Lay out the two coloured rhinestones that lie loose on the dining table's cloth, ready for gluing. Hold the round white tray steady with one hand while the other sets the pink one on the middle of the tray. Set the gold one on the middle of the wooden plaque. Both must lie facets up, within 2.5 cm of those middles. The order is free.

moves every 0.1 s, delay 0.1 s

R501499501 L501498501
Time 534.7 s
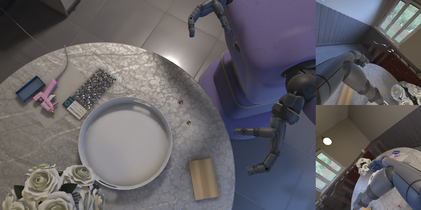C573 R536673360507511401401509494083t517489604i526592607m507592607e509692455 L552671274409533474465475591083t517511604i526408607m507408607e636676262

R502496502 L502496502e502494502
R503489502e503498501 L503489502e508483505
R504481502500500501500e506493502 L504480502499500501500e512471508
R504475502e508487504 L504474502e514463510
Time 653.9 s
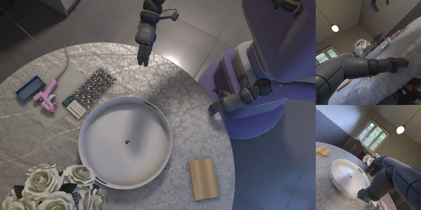C573 R488713358486587452477450417049t517508606i526573606m507573606e528654458 L555763326446579471570561537035t589497576i526447606m507447606e664718330

Lt490504509
Lt488504510
Lt488503509
Lt487503508
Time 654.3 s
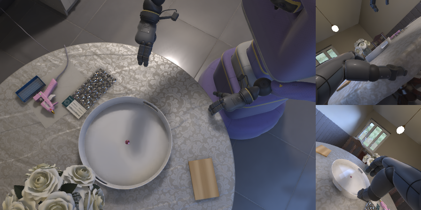C573 R488713358486587452477450417049t517508606i526573606m507573606e528654458 L555763326446579471570561537040t578502586i526447606m507447606e664718330

Lt487502508
Lt486502507
Lt486502506
Lt486501506
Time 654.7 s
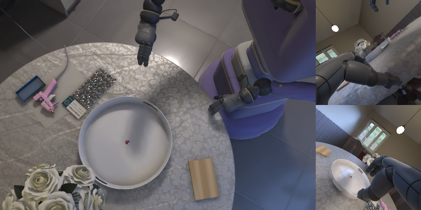C573 R488713357486587452477450417049t517508606i526573606m507573606e528654458 L555763326446579471570561537043t562505596i526447606m507447606e664718330

Lt485501505
Lt485500504
Lt485500503
Lt485500502
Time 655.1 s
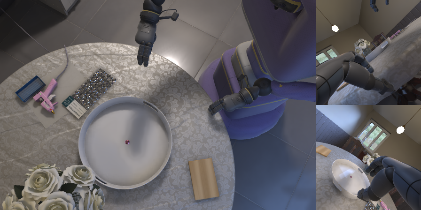C573 R488713357486587452477450417049t517508606i526573606m507573606e528654458 L555763326446579471570561537044t543506603i526447606m507447606e664718330

Lt484499502
Lt484499501
Lt493499501
Lt494499500
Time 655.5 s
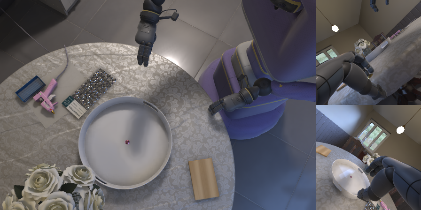C573 R488713358486587452477450417049t517508606i526573606m507573606e528654458 L555763326446579471570561537044t524506605i526447606m507447606e664718330

Lt496499500
hold
hold
Lt498495500
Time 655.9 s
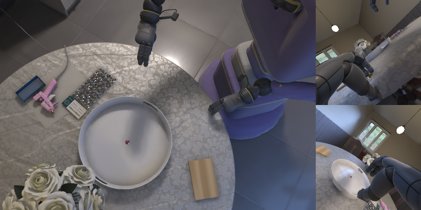C573 R488713358486587452477450417049t517508606i526573606m507573606e528654458 L555763326446579471570561537042t518505606i526447606m507447606e664718330

Lt497488501
Lt496490501
Lt498490501
Lt499491500
Lt500490500
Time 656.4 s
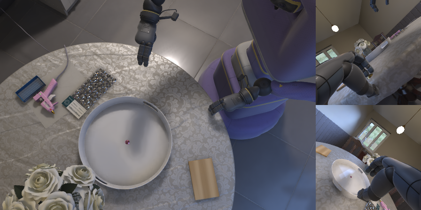C573 R488713358486587452477450417049t517508606i526573606m507573606e528654458 L555763326446579471570561537032t514494607i526447606m507447606e664718330

Lt500491500
L500499500t500491500
Lt500491500
Lt500491500
hold
Lt501491500
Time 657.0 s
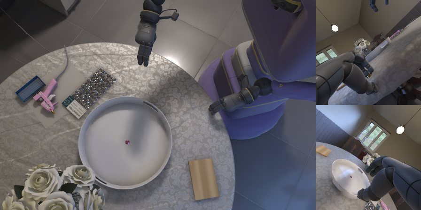C573 R488713358486587452477450417049t517508606i526573606m507573606e528654457 L556764326446579471570561537027t513489607i526446606m507446606e665718330

hold
L501498500t502491500i500500501m500500501
L504498502
L505499503
L506499503
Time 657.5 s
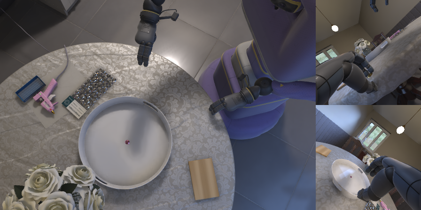C573 R488713358486587452476450417049t517508606i526573606m507573606e528654457 L556763327446579471570561537025t514486607i526446607m507446607e665718330

L506499503i500500499m500500499
L506499503t501497500
Lt500498500i500499499m500499499
L502499501i500500499m500500499
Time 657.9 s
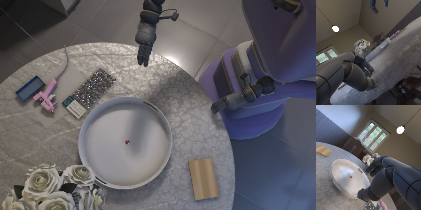C573 R488713357486587452477450417049t517508606i526573606m507573606e528654458 L559763328446579471570562537019t515480607i526446607m507446607e667717331

Li500501500m500501500
hold
hold
L502499501
L503500501
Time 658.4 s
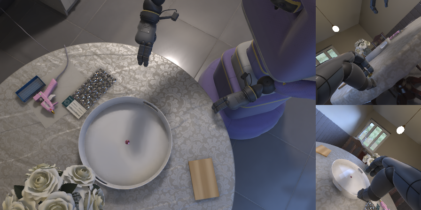C573 R488713357486587452477450417049t517508606i526573606m507573606e528654458 L559763328446579471570562537017t515479607i526446607m507446607e667717331

Lm500501500
Li500501500
L501499501
Li500502499m500502499
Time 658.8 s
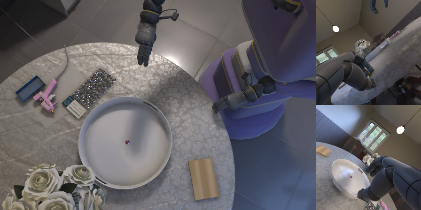C573 R488713358486587452477450417049t517508606i526573606m507573606e528654458 L559764328446579471569562537018t515479607i526446607m507446607e668717331

Lt501490498i500503499m500503499
Li500504499m500504499
hold
Lt501496500
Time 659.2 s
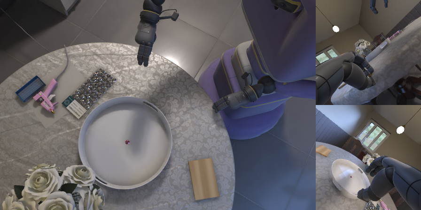C573 R488713358486587452476450417049t517508606i526573606m507573606e528654458 L559763328446579471569562537010t516473606i526448606m507448606e668717331

hold
Li500502500m500502500
Li500501500m500501500
Lt500499499i500500501m500500501
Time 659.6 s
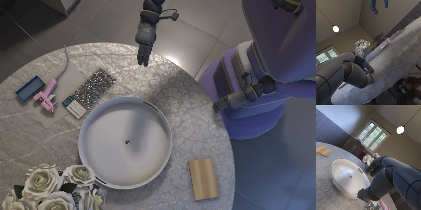C573 R488713358486587452476450417049t517508606i526573606m507573606e528654458 L559763328445579471569562537005t517469606i526448606m507448606e668717331

Li500499500m500499500
Lt500500499
Li500499499m500499499
hold
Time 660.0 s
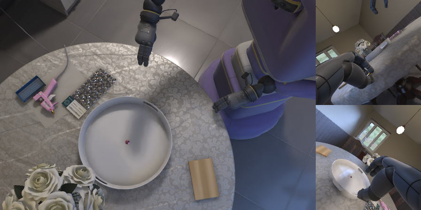C573 R488713358486587452477450417049t517508606i526573606m507573606e528654457 L560763328446579471569562537005t517468605i526447607m507447607e668717331

hold
Lt500500501
Li500501501m500501501
L500498500i500502500m500502500
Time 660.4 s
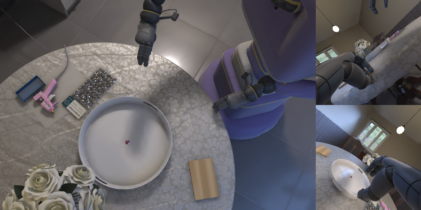C573 R488713357486587452477450417049t517508606i526573606m507573606e528654458 L559763328446579471570562537007t517469605i526447606m507447606e668717331

L500497500i500503500m500503500
L500496500i500502500m500502500
L501496500t500499499
L501496500i500499500m500499500
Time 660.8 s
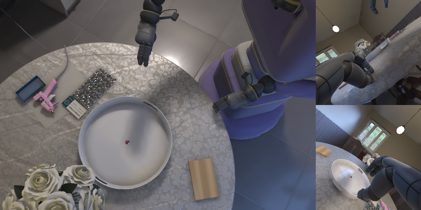C573 R488713357486587452477450417049t517508606i526573606m507573606e528654458 L559763328446579471570561537005t517470606i526449606m507449606e668717331

hold
Lt500499500i500498500m500498500
hold
Lt500498500
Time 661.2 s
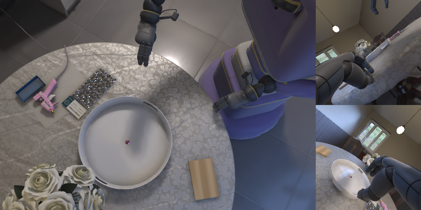C573 R488713358486587452477450417049t517508606i526573606m507573606e528654458 L559762328446579471570561537005t517469605i526448606m507448606e668717331

hold
Lt501500500i500503500m500503500
Lt500499500
hold
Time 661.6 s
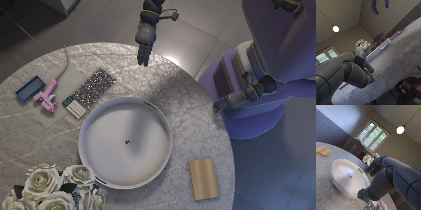C573 R488713358486587452477450417049t517508606i526573606m507573606e528654458 L559762328446579471570561537005t517468606i526448606m507448606e668717331

Lt500499500i500503500m500503500
Li500502500m500502500
hold
hold
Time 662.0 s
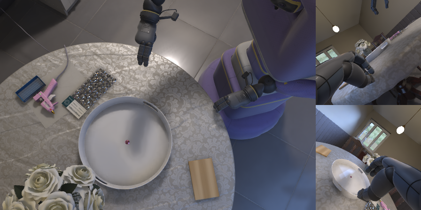C573 R488713358486587452476450417049t517508606i526573606m507573606e528654458 L559762328446579471570561537001t517469606i526452607m507452607e668717331

Lt500501500
hold
Lt499502500
hold
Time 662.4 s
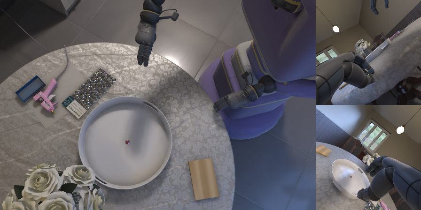C573 R488713358486587452477450417049t517508606i526573606m507573606e528654458 L559762328446579471570561537002t517469606i526452607m507452607e668717331

hold
Lt500499500
hold
Lt501498500
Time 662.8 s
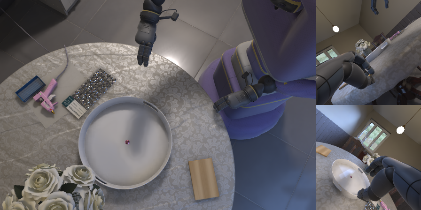C573 R488713357486587452477450417049t517508606i526573606m507573606e528654458 L559762328446579471570562537003t516471606i526452606m507452606e668717331

L501498500
L501497500
L501495500t501498499
L501493501t501497499
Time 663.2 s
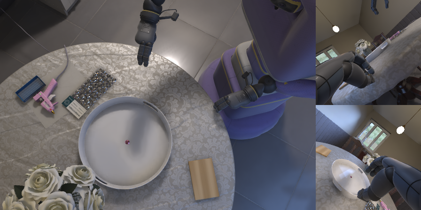C573 R488713357486587452477450417049t517508606i526573606m507573606e528654458 L559762328446579471570561537002t517469606i526452606m507452606e668717331

L501492501
L501492500
L499491499t500499499
L497492498t499500500
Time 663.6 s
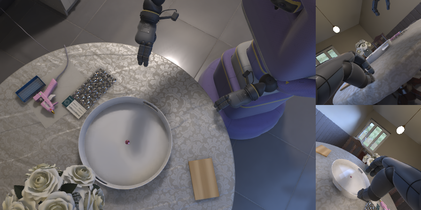C573 R488713358486587452477450417049t517508606i526573606m507573606e528654458 L559759328446579471570561537000t517468605i526452607m507452607e669716331

L494493497t499501500
L492494496t498502501
L491496495i500501500m500501500
L490497495t500501500
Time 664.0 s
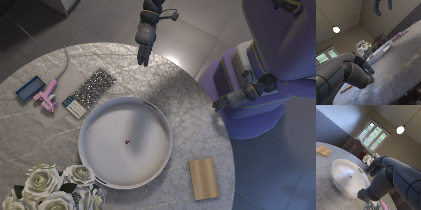C573 R488713358486587452476450417049t517508606i526573606m507573606e528654458 L557756327446579471570561537001t516469605i526452607m507452607e668717331

L491498495t501499500
L492498496i500499500m500499500
L495499497i500499500m500499500
L498499499
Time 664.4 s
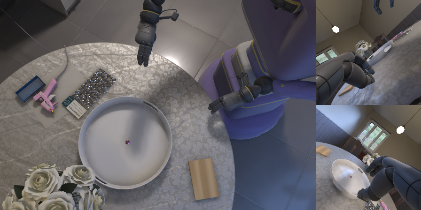C573 R488713357486587452477450417049t517508606i526573606m507573606e528654458 L553756325446579471570561537001t516469606i526452607m507452607e664718330

L500499500
L500499500
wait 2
L501497498
L500496496
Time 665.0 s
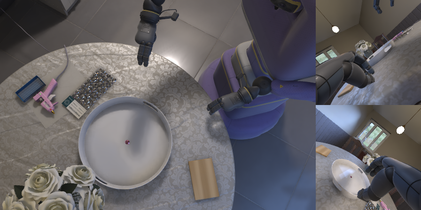C573 R488713358486587452477450417049t517508606i526573606m507573606e528654458 L552756324446579471570561537002t517469606i526452607m507452607e664719330

L499495491
L499495487
L498495482
L497494478
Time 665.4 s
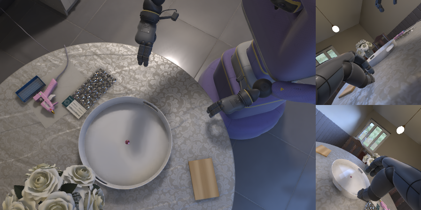C573 R488713358486587452476450417049t517508606i526573606m507573606e528654458 L551755320446579471570561537002t517469606i526452607m507452607e664718328

L497494474
L497495470
L496495468
L495495466500500499500e493494472
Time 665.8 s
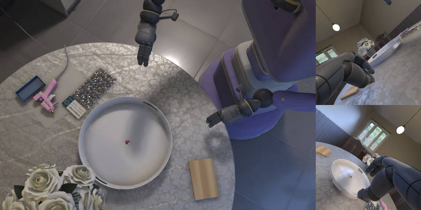C573 R488713357486587452477450417049t517508606i526573606m507573606e528654458 L550753309446579471570561537002t517469606i526452607m507452607e663717320

L495496464e492493470
L495497462
L495497462501500500500
L495497463
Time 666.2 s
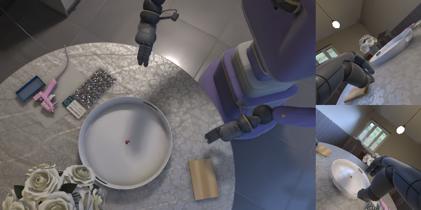C573 R488713357487587452477450417049t517508606i526573606m507573606e528654458 L547752293447580471570561537002t517469606i526452607m507452607e661714309

L495497464500500499500
L495498465
L496499467
L496500471e490493485
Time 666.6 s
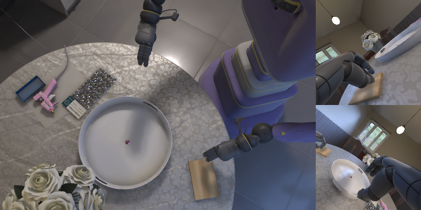C573 R488713357486587452477450417049t517508606i526573606m507573606e528654458 L545751277447580472571560538002t517469606i526452607m507452607e657711300

L497499473
L497500476
L498501482
L498500486
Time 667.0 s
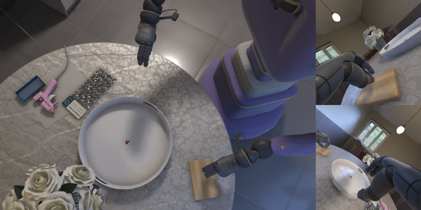C573 R488713357486587452476450417049t517508606i526573606m507573606e528654458 L544752265447580472571560538002t517469606i526452607m507452607e654708295

L499501491500500499500
L500501494
hold
hold
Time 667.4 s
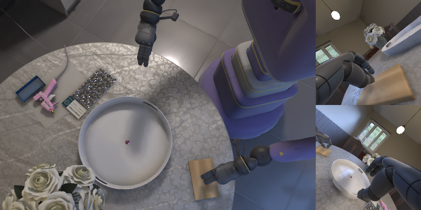C573 R488713357486587452477450417049t517508606i526573606m507573606e528654458 L543753260448581472572559538002t517469606i526452607m507452607e652708293

hold
hold
hold
L501499502
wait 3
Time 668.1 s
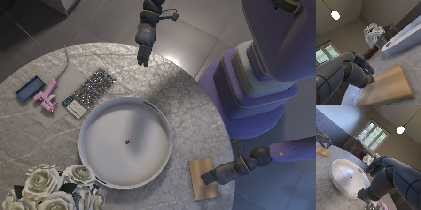C573 R488713357486587452477450417049t517508606i526573606m507573606e528654458 L543753260448581472572559538002t517469606i526452607m507452607e652708293

Lt501503500
hold
Lt501503500
Lt500504500
Lt500505500
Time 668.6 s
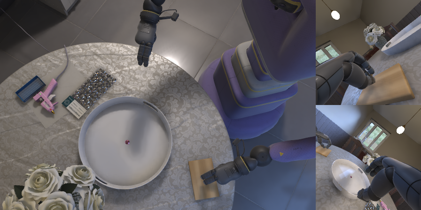C573 R488713357486587452477450417049t517508606i526573606m507573606e528654458 L543753260448581472572559538004t517471606i526452607m507452607e652708293

Lt500505500
Lt500505500
Lt499505500
hold
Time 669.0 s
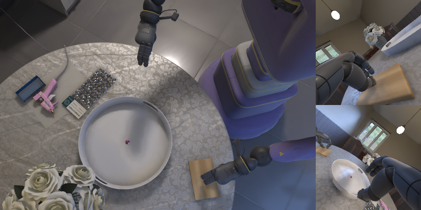C573 R488713357486587452477450417049t517508606i526573606m507573606e528654458 L543753260448581472572559538010t517477606i526452607m507452607e652708293

hold
hold
Lt500497500
Lt500496500i500506498m500506498
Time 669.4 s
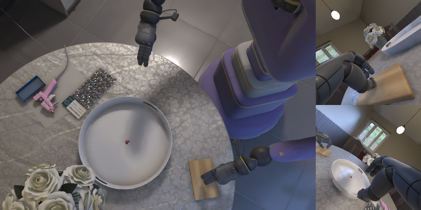C573 R488713357486587452477450417049t517508606i526573606m507573606e528654458 L543753260448581472572559538013t516480606i526452607m507452607e652708293

hold
Li500506497m500506497
Li500504498m500505498
Li500503498m500504498
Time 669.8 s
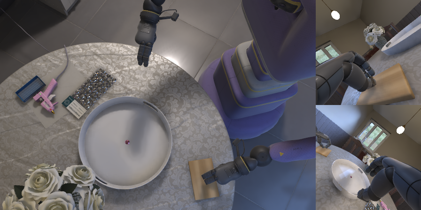C573 R488713357486587452477450417049t517508606i526573606m507573606e528654458 L543753260448581472572559538003t517476606i526458604m507458604e652708293

Li500502498m500503498
hold
Lt500501500m500502498
Lt500502500i500501499m500503498
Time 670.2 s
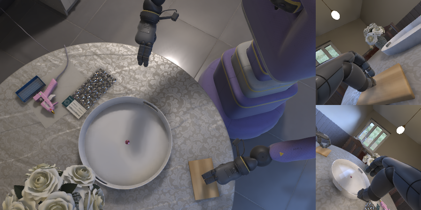C573 R488713357486587452477450417049t517508606i526573606m507573606e528654458 L543753260448581472572559538001t516477606i526461602m507461602e652708293

Lt500502500i500501499m500503498
Li500501499m500504497
Li500500499m500502498
Lt500498500i500500499
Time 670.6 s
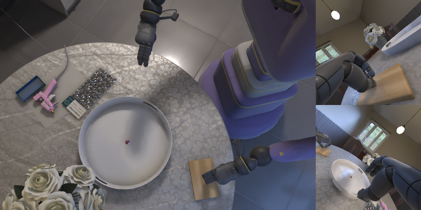C573 R488713357486587452477450417049t517508606i526573606m507573606e528654458 L543753260448581472572559538001t516479606i526463600m507463600e652708293

Lt501497500i500500499
Lt501496500i500500499m500501499
Lt500506500i500504497m500505497
Lt500507500i500505496m500505496
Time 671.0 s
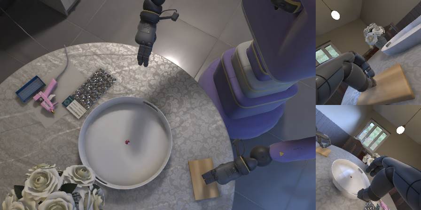C573 R488713357486587452477450417049t517508606i526573606m507573606e528654458 L543753260448581472572559538000t517478606i526463599m507463599e652708293

Lt500507500
Lt499506500i500504497m500505496
Lt500502500i500502498m500503497
Lt500499500
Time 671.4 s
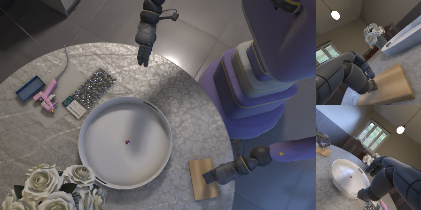C573 R488713357486587452477450417049t517508606i526573606m507573606e528654458 L543753260448581472572559538002t516486606i526469595m507469595e652708293

Li500500499
Lm500500499
Li500499499m500500499
Li500500499m500500499
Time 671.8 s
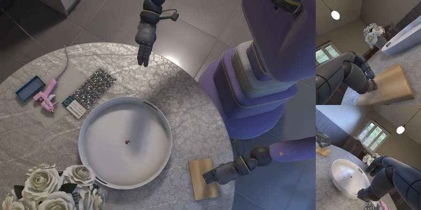C573 R488713357486587452477450417049t517508606i526573606m507573606e528654458 L543753260448581472572559538000t516485606i526470593m507470593e652708293

Li500500499m500501498
Li500500499m500501498
Li500500499m500501498
Li500500499m500501498
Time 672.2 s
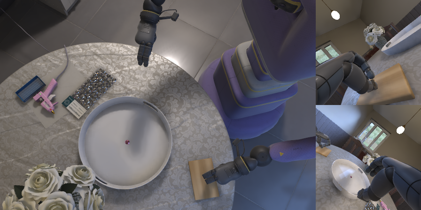C573 R488713357486587452477450417049t517508606i526573606m507573606e528654458 L543753260448581472572559538000t516485606i526470592m507470592e652708293

Li500500499m500501498
hold
hold
hold
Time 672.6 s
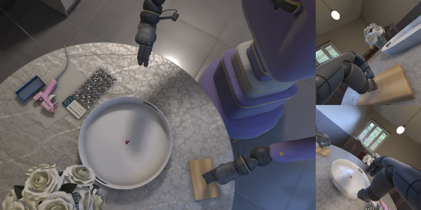C573 R488713357486587452477450417049t517508606i526573606m507573606e528654458 L543753260448581472572559538000t516485606i526471590m507471590e652708293

hold
hold
Lt500492499i500496504m500496504
hold
Lt500493500i500496504m500496504
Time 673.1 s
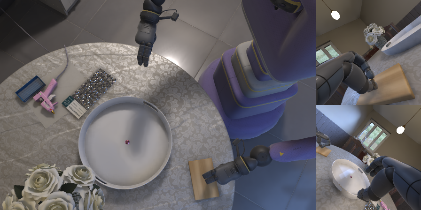C573 R488713357486587452477450417049t517508606i526573606m507573606e528654458 L543753260448581472572559538000t517483606i526470591m507470591e652708293

Lt499494500i500496504m500496504
Lt498495500i500495504m500495504
Lt498494499i500495503
Lt499494499i500497502m500498502
